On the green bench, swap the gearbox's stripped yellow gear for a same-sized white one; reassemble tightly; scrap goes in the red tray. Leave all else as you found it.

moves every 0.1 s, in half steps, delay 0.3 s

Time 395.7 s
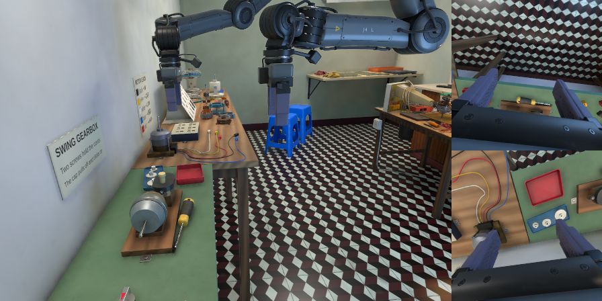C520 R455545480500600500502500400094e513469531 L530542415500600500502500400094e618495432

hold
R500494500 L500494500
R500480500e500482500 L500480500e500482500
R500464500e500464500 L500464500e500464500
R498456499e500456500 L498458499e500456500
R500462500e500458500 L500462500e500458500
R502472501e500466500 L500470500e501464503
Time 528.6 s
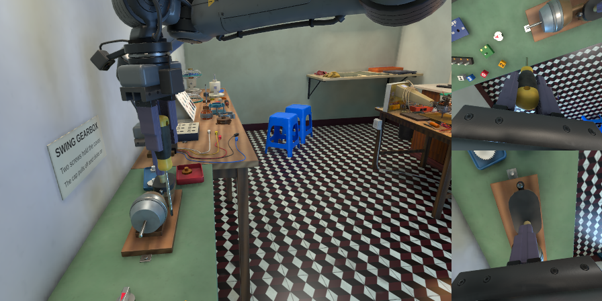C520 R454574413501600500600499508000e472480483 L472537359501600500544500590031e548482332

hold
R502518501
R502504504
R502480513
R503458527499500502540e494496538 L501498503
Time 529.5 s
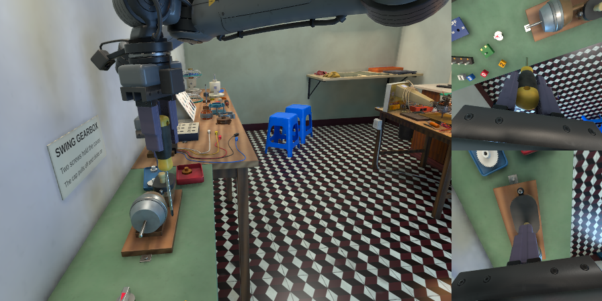C520 R455568417500600500600500507000e472480487 L472537359501600500544500590031e548482332

R510476610 L488500600
R511474608500498500500e508466602 L488502604
R509474607e502454600 L487502606
R509476607501498498500e515452597 L486502608
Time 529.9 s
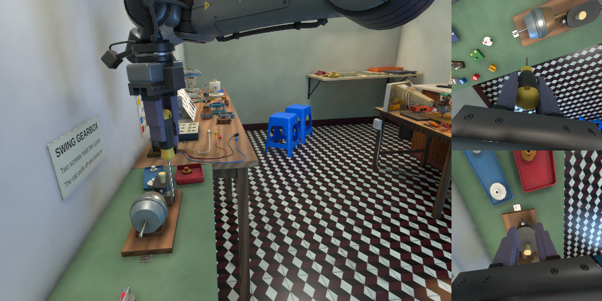C520 R457562439500600500600500509037e474479507 L471537374501600499544500590031e540483328

R511478604e528454590 L486504608
R510478594500498500500 L483508606
R506484573500498500500 L476512602
R503490546 L469516598
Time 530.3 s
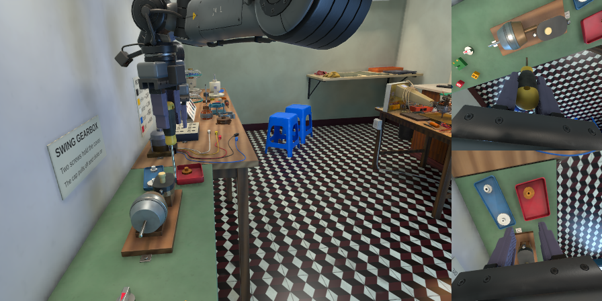C520 R459556459500600500600500510040e477470530 L468537394501600499544500590031e524487332

R501496519 L459514587
R500500504 L454508575e456506581
L460504553e463500560
L472502532
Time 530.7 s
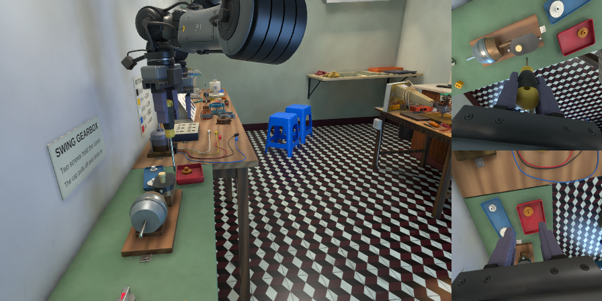C520 R460553476500600500599500511040e482462544 L463540417501600499544500590031e512492348

L487500515
hold
hold
hold
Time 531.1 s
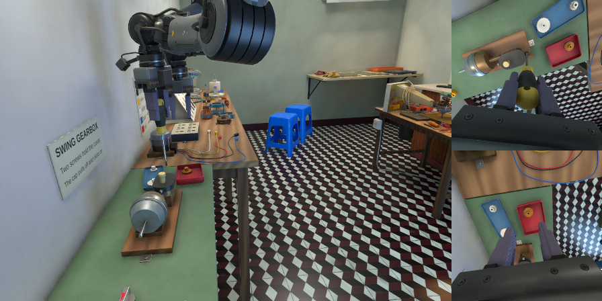C520 R460553476500600500599500511040e483462544 L454541430501600500544500590031e505492362

hold
L500518500
L501534498e513502517
R502500501 L503532499
L498520499499500502500
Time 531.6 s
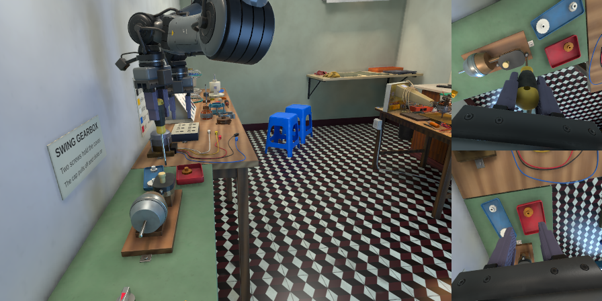C520 R460553476500600500599500511040e483462544 L454541430501600500544500590031e505492363

L498512499
L500510500500506500500
L500508500500544500500
L500508500500584500500
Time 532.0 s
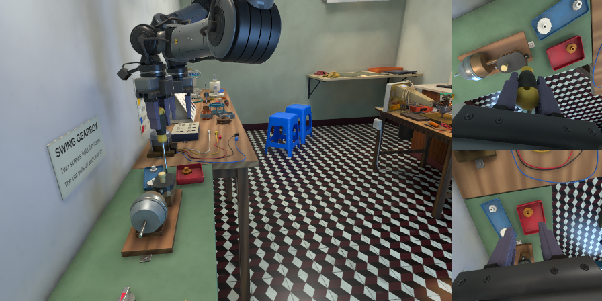C520 R460553476500600500599500511040e483462544 L454548430501600500544500590031e508493366

L501508498502600501500
L501508498502604501500
L503508499502604501500
L502508501502604501500
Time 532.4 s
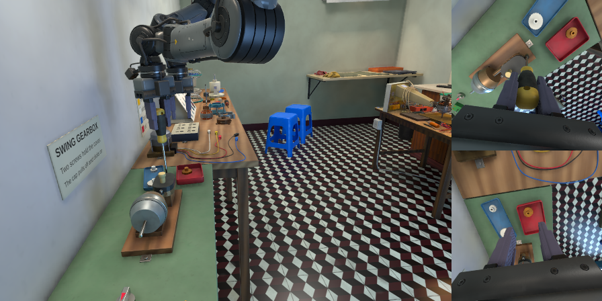C520 R460553476500600500599500511040e483462544 L453548430501600499570500571031e509493366

L500508500500604500500
L500508500500604500500
L503508499502604501500
L503508499502604501500
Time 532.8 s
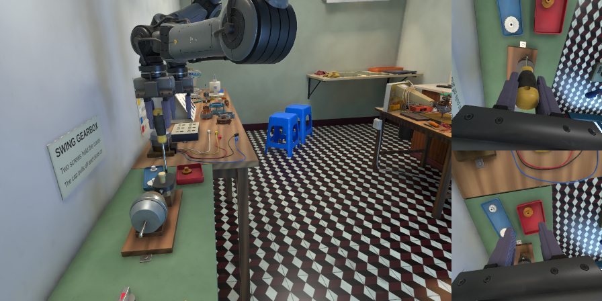C520 R460553476500600500599500511040e483462544 L453548430500600499600500501031e513493365

L501508498500604500500
L500508500500604500500
L503508499500604500500
L503508499500606500500
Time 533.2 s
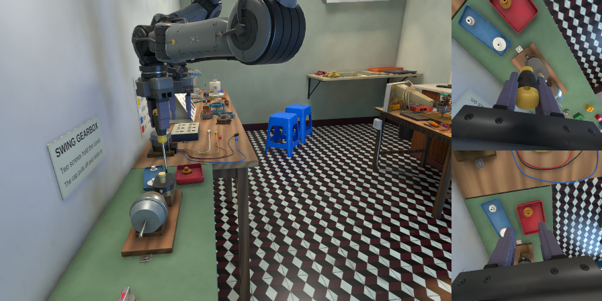C520 R460553476500600500599500511040e483462544 L453548430499600499565500424031e516494365

L501508498500606500500
L501508498500604500500
L503508499500604500500
L501508498500604500500
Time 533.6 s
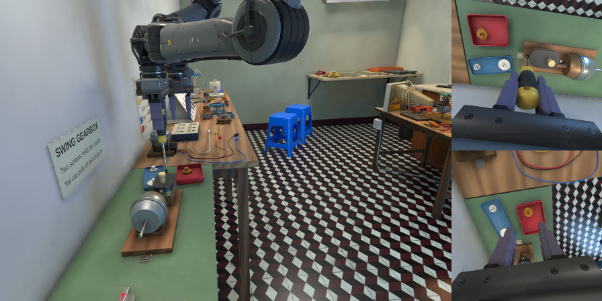C520 R460553476500600500599500511040e483462544 L453548430499600500491500400031e518494366

L501508498500604500500
L503508499500604500500
L503508499500604500500e491498523
L501508498500604500500
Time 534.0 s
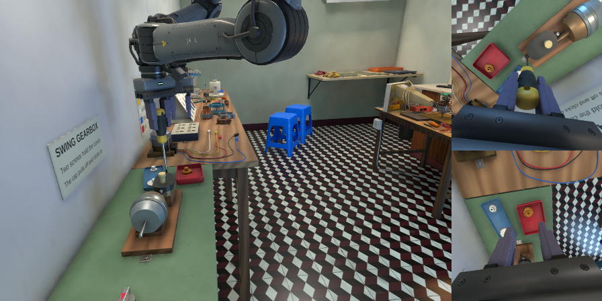C520 R460553476500600500599500511040e483462544 L453548430500600501423500436031e519493370

L501508498500604500500
L503508499500604500500
L501508498502604501500
L501508498502606501500e493500505
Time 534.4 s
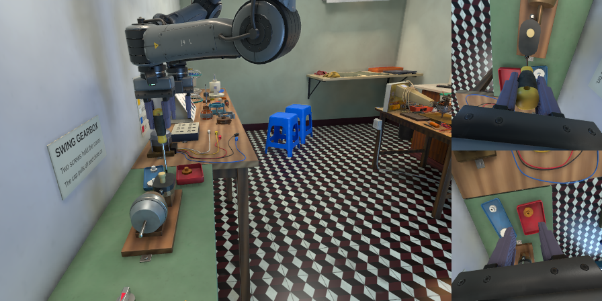C520 R460553476500600500599500511040e483462544 L453548430501600501400500508031e518493376

L503508499501606503500e496502491
L503508499501604503500e494502487
L501508498500604500500e494500490
L500508500500604500500e495502488
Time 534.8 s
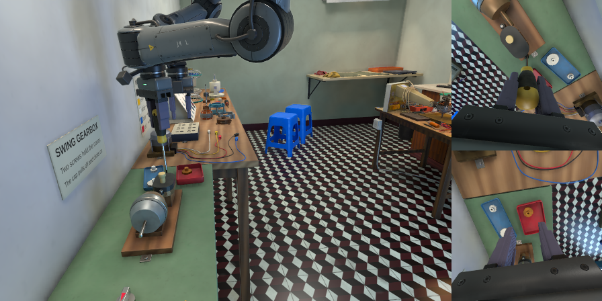C520 R460553476500600500599500511040e483462544 L453548430501600501429501570031e517492381

L501508498502604501500e495502488
L501508498502596501500e494502490
L501508498502562501500e494502490
Le495502488
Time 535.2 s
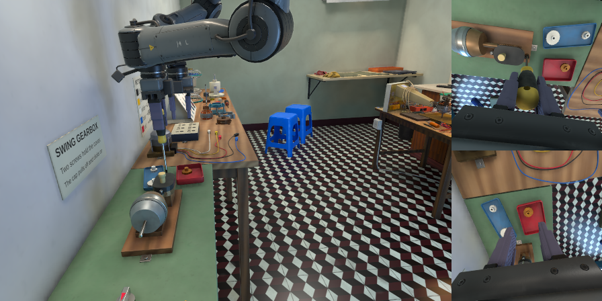C520 R460553476500600500599500511040e483462544 L453548430501600499509501600031e517492381

hold
hold
L502496501
L502488501500494500500e513500498
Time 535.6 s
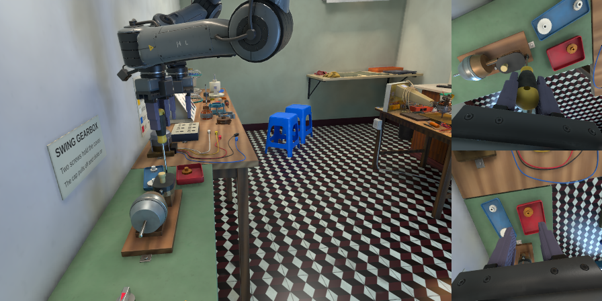C520 R460553476500600500599500511040e483462544 L454548430501600499544500590031e516492381

L500488500500458500500
L498494499500418500500
L498498499500400500500
L500500500500398500500
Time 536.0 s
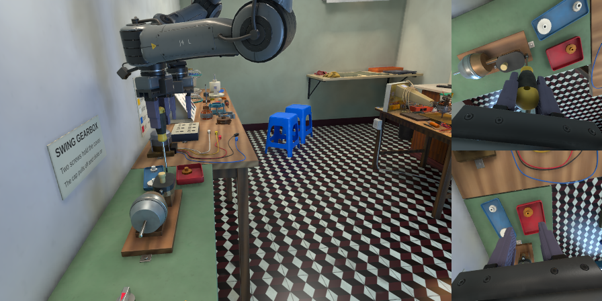C520 R460553476500600500599500511040e483462544 L454546430501600500538500592031e518492381

L500500500499398502500
L500502500499398502500
L500502500502398501500
L500500500502398501500
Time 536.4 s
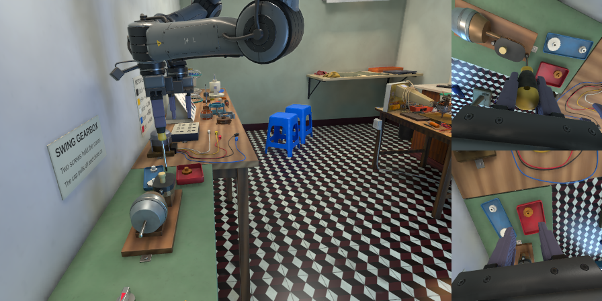C520 R460553476500600500599500511040e483462544 L454546430501600500465500594031e520493376

L500500500500398500500
L500500500500398500500
L500500500500396500500
L500500500500398500500
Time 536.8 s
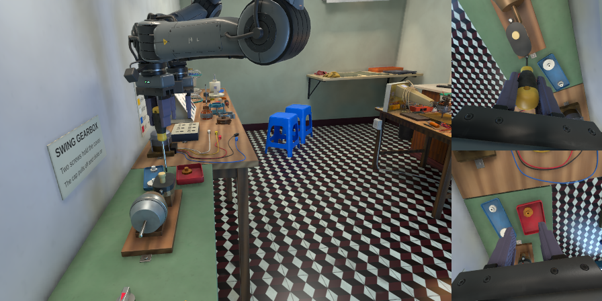C520 R460553476500600500599500511040e483462544 L454546430500600501409500541031e520494371

L498500499500398500500
L498500499500398500500
L500500500500398500500
L500502500500398500500
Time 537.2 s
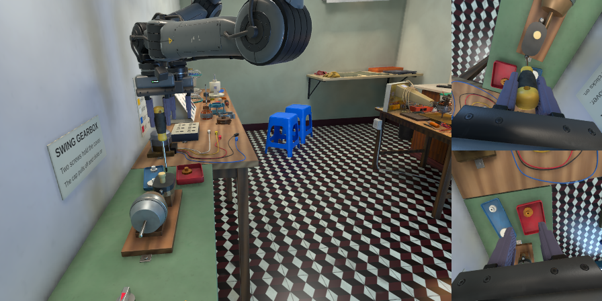C520 R460553476500600500599500511040e483462544 L454546430499600501406500465031e519494367

L500502500500396500500
L500500500500396500500
L500500500500398500500
L500500500500398500500
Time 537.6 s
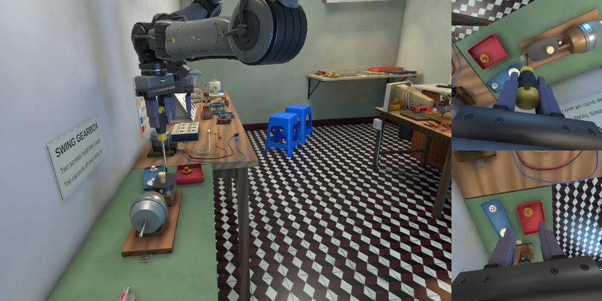C520 R460553476500600500599500511040e483462544 L453546430499600500459500409031e517494365

L500500500500398500500
L500500500500398500500
L500500500500398500500
L500500500500398500500
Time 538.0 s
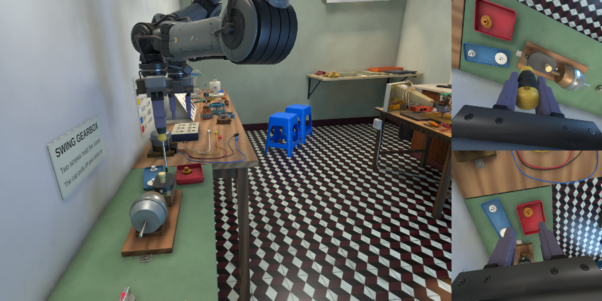C520 R460553476500600500599500511040e483462544 L454546430499600499536500407031e513493364

L500500500500398500500
L500500500500398500500
L500500500500398500500
L500500500500398500500
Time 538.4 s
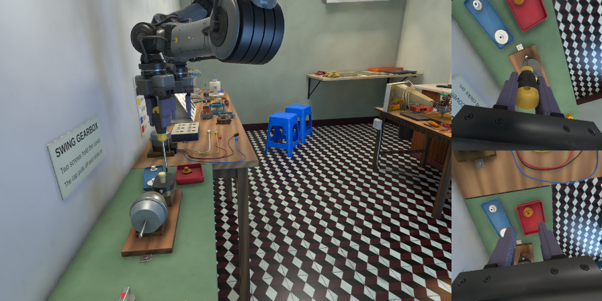C520 R460553476500600500599500511040e483462544 L454547430500600499592500460031e508493365

L500500500500398500500e486498504
L500500500500398500500e497500501
L502500501500398500500e502500501
L502502501500404500500
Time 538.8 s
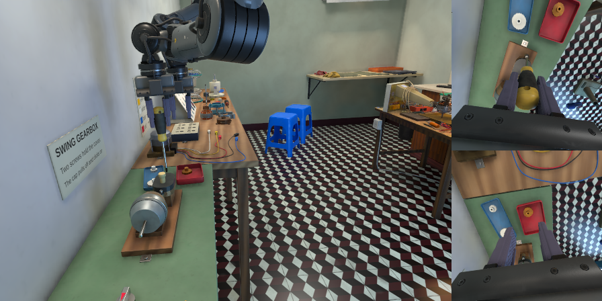C520 R460553476500600500599500511040e483462544 L454547430500600500593500536031e503492366

L500506500500440500500
L498508499
L500510500
L500510500498508499500
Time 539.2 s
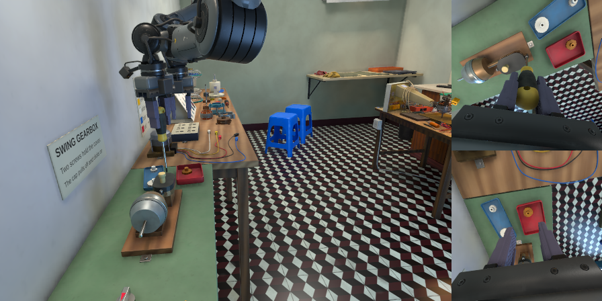C520 R460553476500600500599500511040e483462544 L454547430501600500546500589031e503492367

L500508500500544500500
L501508498502582501500
L503508499502600501500
L503508499500604500500
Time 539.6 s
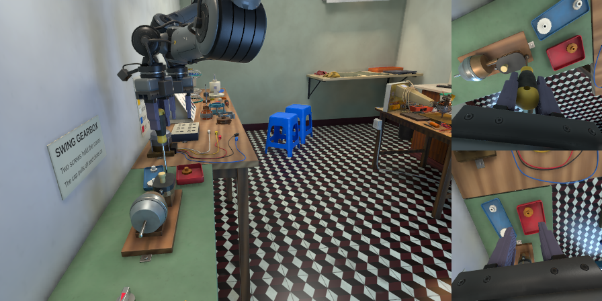C520 R460553476500600500599500511040e483462544 L453548430501600499545500589031e503492368

L501508498500606500500
L501508498502606501500
L501508498502606501500
L501508498500606500500
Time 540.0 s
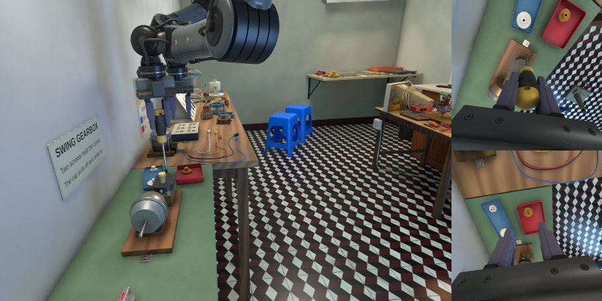C520 R460553476500600500599500511040e483462544 L453548430501600499591500541030e507493366

L502508501500606500500
L503508499500606500500
L503508499502604501500
L501508498500604500500
